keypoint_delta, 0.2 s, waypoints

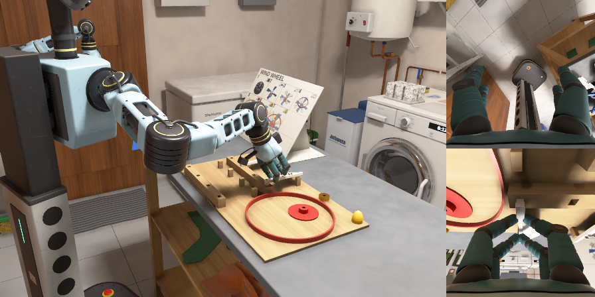R 164 491 1014, 40 90 18, -45 2 89, 5, tips 19 -11 130, 19 11 131, -19 2 129, -19 -8 130. L -551 337 1595, 0 100 0, 99 0 -12, 112, tips 19 66 131, 19 -66 131, -19 -66 131, -19 66 131. Base. Camera 553, 0 37 93, 100 0 0

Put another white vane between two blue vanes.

R500472500497500504502500496t500527484i500461471m500467472r500534473 L500500500499500500499500500 B500500500
